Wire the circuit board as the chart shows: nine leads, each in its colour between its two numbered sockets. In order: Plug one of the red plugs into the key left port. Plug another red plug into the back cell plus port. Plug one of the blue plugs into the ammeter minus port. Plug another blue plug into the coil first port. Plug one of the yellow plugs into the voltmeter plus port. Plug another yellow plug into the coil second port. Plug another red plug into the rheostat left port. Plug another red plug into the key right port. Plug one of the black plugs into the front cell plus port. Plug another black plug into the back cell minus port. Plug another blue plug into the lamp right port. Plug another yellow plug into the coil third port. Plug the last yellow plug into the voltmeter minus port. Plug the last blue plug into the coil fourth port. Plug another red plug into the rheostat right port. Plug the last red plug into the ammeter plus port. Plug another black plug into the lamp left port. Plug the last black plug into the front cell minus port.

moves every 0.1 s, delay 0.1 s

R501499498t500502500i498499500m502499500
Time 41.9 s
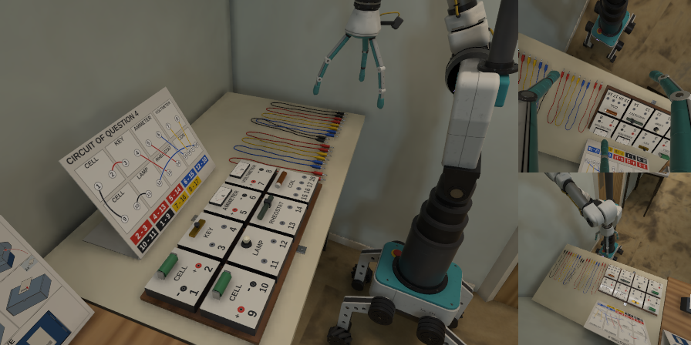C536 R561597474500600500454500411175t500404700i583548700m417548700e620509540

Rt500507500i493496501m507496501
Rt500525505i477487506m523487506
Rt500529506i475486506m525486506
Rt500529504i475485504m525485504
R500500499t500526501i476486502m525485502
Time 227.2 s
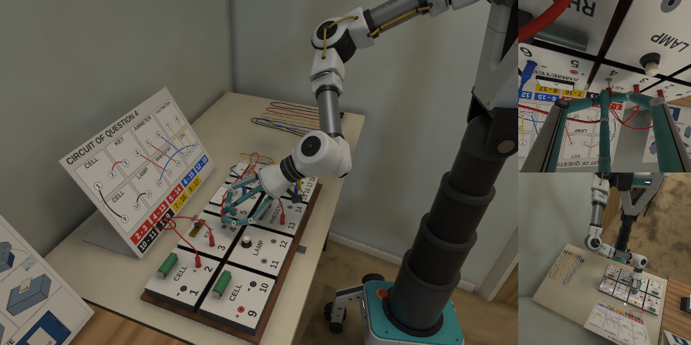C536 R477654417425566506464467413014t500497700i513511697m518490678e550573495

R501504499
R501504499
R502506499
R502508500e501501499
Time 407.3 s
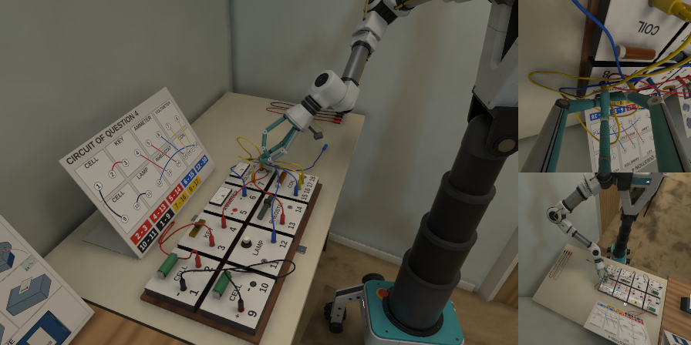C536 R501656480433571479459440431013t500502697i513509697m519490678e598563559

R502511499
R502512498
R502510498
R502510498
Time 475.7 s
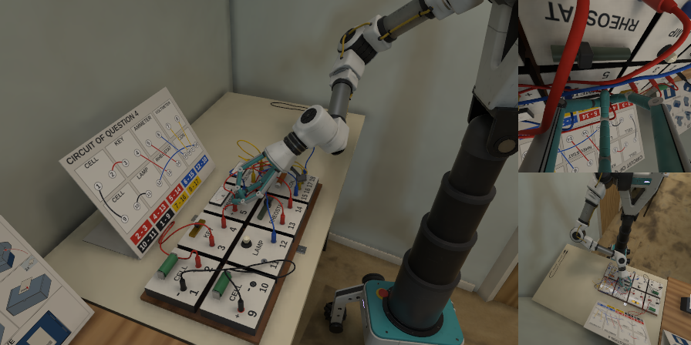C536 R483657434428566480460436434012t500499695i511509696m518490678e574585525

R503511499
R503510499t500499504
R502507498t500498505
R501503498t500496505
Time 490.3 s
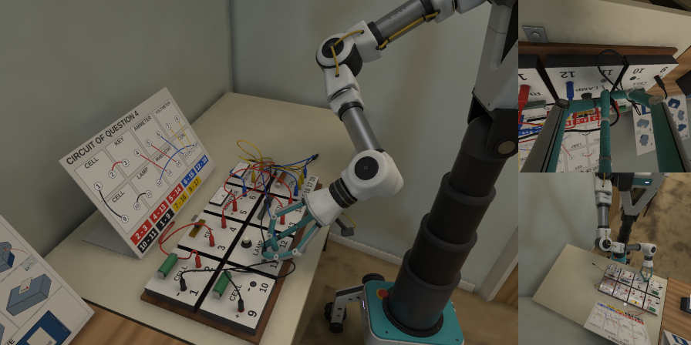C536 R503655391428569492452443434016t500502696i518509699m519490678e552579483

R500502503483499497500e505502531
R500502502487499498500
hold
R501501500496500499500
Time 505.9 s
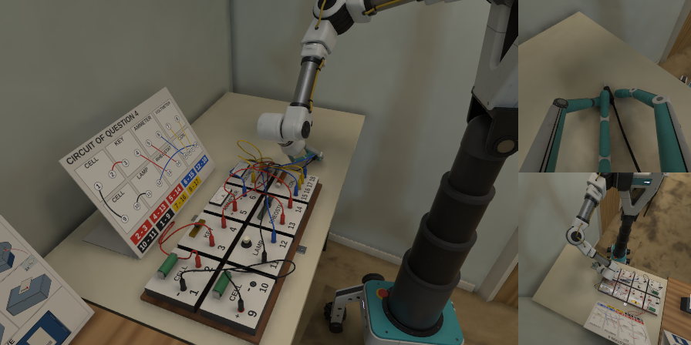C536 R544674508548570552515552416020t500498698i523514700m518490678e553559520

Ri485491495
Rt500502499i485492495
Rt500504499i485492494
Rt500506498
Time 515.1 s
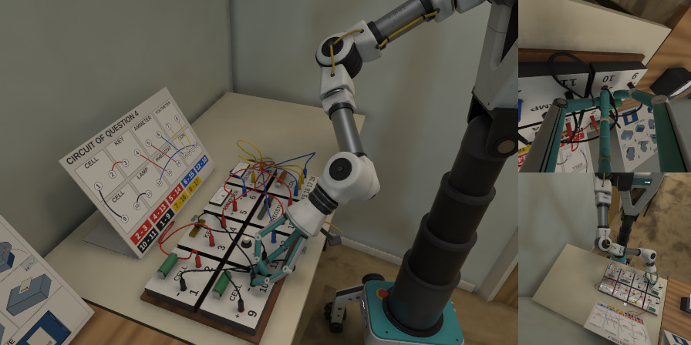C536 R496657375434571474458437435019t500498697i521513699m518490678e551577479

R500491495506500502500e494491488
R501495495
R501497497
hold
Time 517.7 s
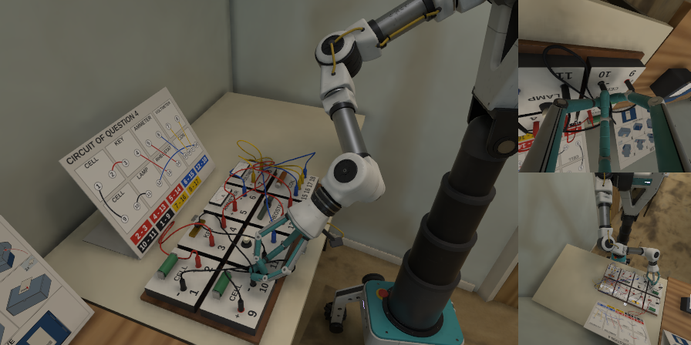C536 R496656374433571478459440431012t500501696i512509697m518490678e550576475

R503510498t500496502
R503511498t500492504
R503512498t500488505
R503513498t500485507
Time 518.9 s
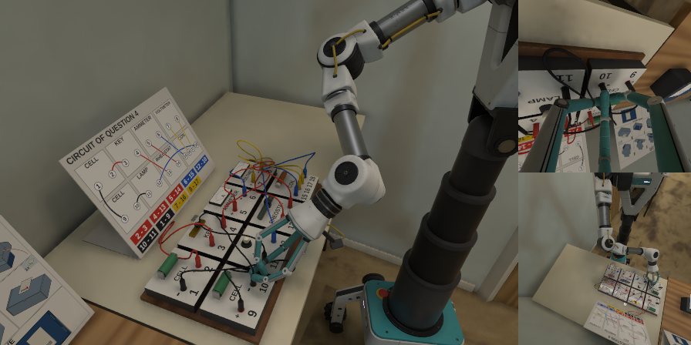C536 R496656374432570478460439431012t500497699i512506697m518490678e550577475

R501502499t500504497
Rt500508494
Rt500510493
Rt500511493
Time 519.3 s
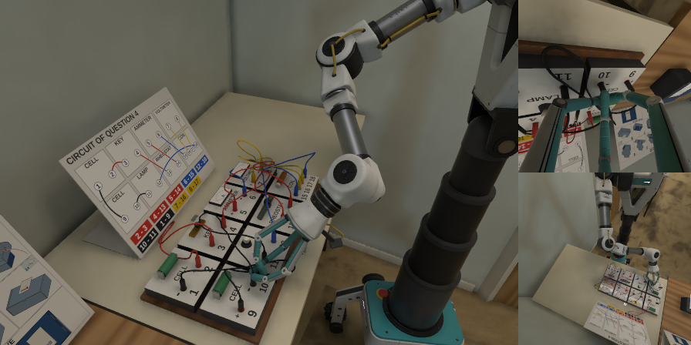C536 R496656374433571478459440431012t500497697i511506696m518490678e550577475

Rt500512495
Rt500512497i514507500
Rt500510500i513505498
Rt500507502i512503497
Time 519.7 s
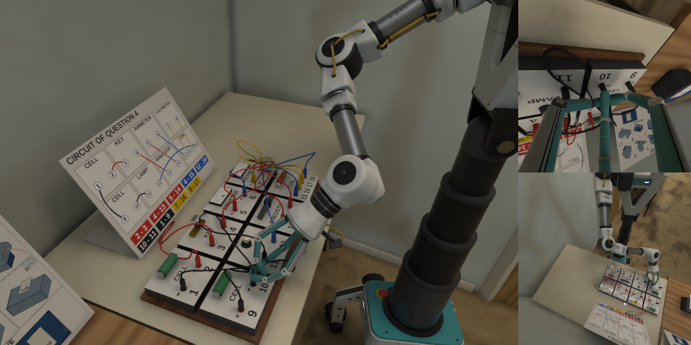C536 R496657374433571478459440431016t500503695i517510696m519491679e550577475

Rt500501504i507503500
Rt500495503i501502502
Rt500490501i498501502
Rt500491498
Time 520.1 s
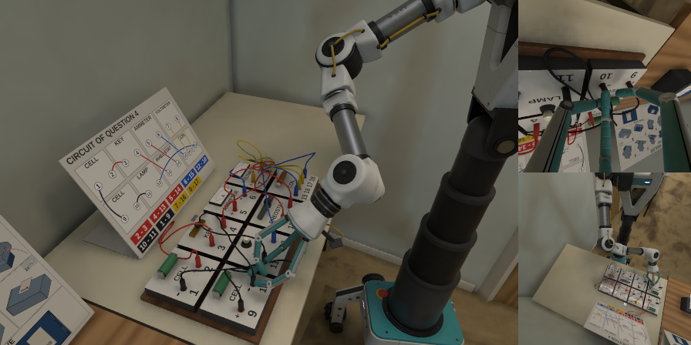C536 R496657374433571478459440431022t500502700i526514696m519490679e550577475

Rt500492497i498499500
Rt500493497
Rt500496498
Rt500502501
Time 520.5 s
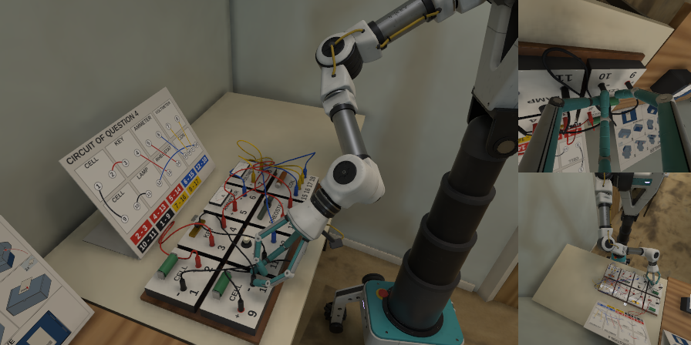C536 R496657374433571478459440431024t500493695i523513696m518490679e550577475

hold
Rt500503501
hold
R501498499
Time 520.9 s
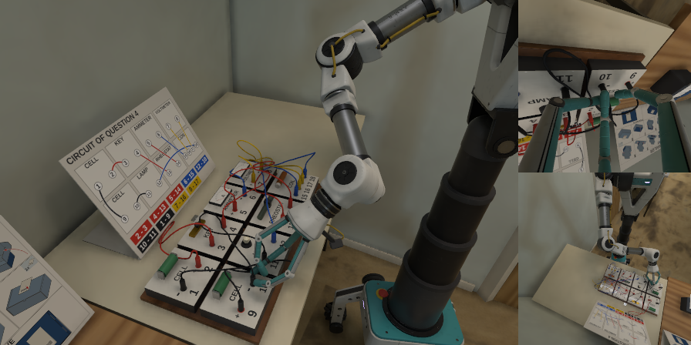C536 R496657374433571478459440431022t500495697i523513696m518490679e550577475

R506494501e497495503
R513487503
R523476506500500499500
R529465509501500497500i500500502
R533453510503500492500e488478515
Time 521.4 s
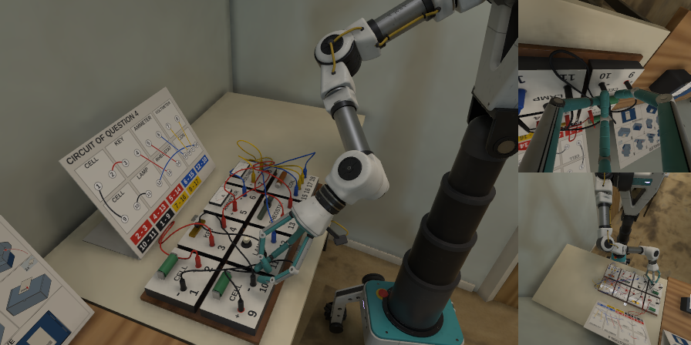C536 R500652375433571478459440431022t500495697i523513696m518490679e549574479

R534446511505500487500i500500502e483468512
R533442509507500482500i500500502
R532443509508500478500
R531444509508500477500
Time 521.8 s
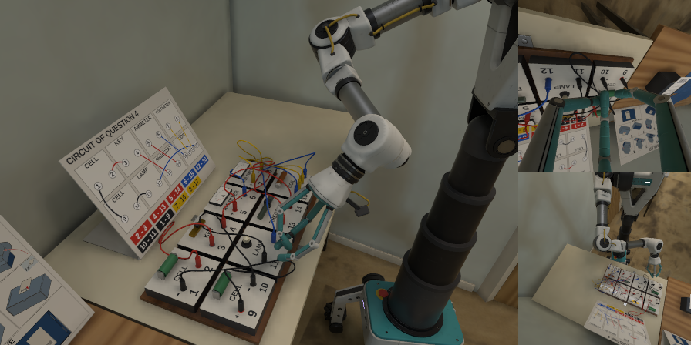C536 R511637379444581481451449429022t500496697i523514699m518490679e544564482

R531446508508500477500
R529450507507500480500e489470496
R525456506506500484500e491474495
R521465505505500488500e493478496
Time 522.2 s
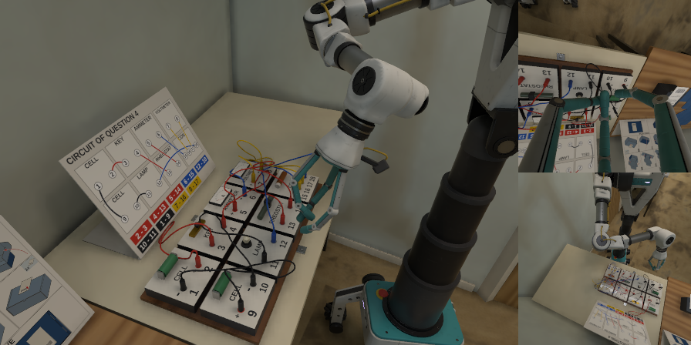C536 R522621382464593487441467426022t500496697i523514700m518490679e540555482

R516474504504500491500
R510483502
hold
hold
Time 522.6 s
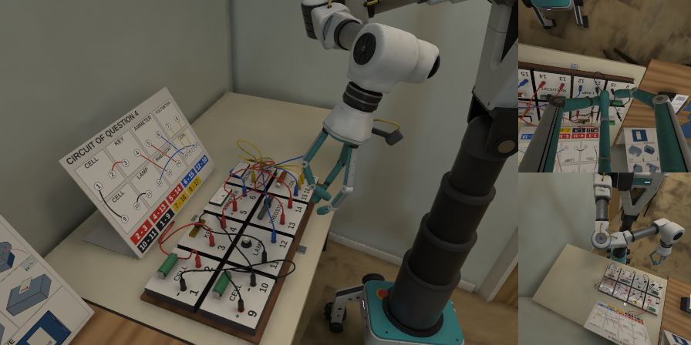C536 R527613384473596491439476425022t500496697i523514700m518490679e539551481

hold
hold
Rt500483502i520511501m482510512
Rt500474506i524514502m480512512
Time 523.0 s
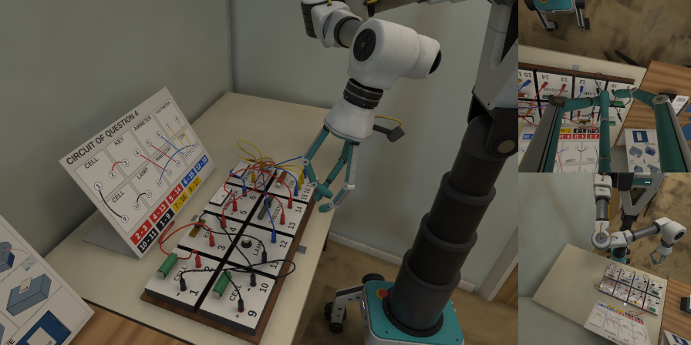C536 R527613384474596491439476425025t500491697i528516700m514492682e539551481

Rt500473506i524514501m479512511
Rt500472504i525514499m478513509
Rt500471502i522512498m477513508
Rt500471500i517510498m477513506
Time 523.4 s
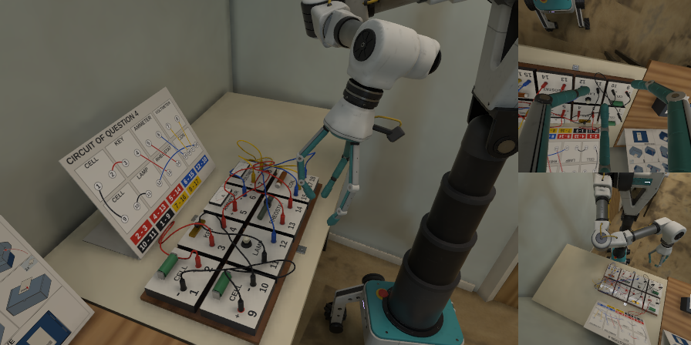C536 R527613384474596491439476425080t500451704i562536701m484510697e539551481

Rt500471498i512507499m476514504
Rt500475496m476514503
Rt500483496m476514501
Rm475514499
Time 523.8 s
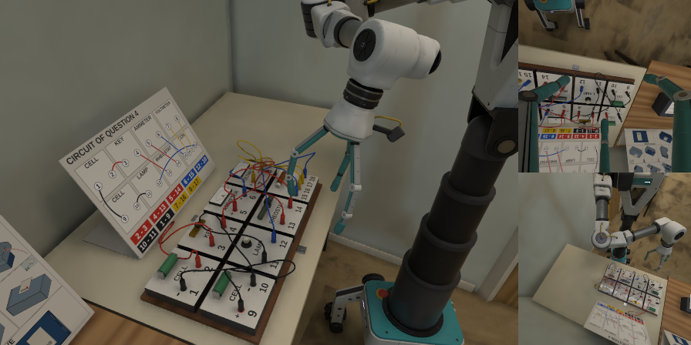C536 R527613384474596491439476425135t500417700i574543700m453527702e539551481

Rm479512498
Rm484509498
Rm489507499
hold
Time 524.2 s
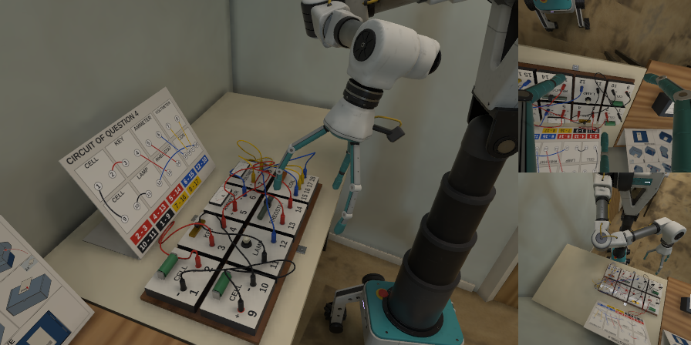C536 R527613384474596491439476425155t500415699i574543700m429541699e539551481

Rm497502500
hold
hold
hold
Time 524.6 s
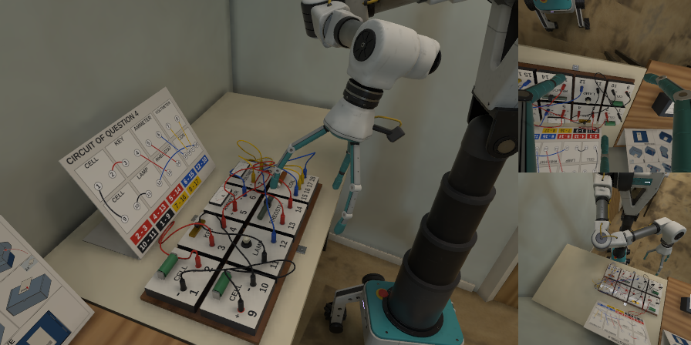C536 R527613384474596491439476425158t500415699i574543700m426543699e539551481

hold
hold
hold
hold
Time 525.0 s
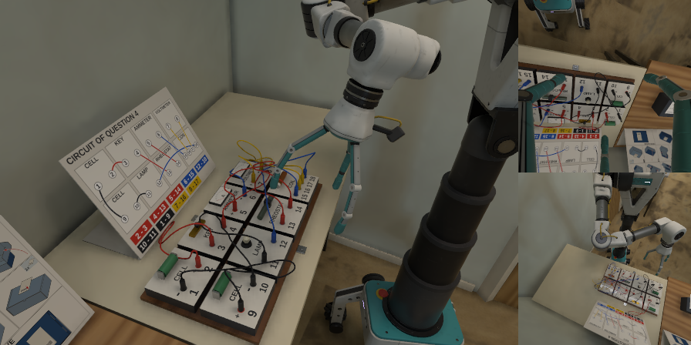C536 R527613384474596491439476425158t500415699i574543700m426543699e539551481

done
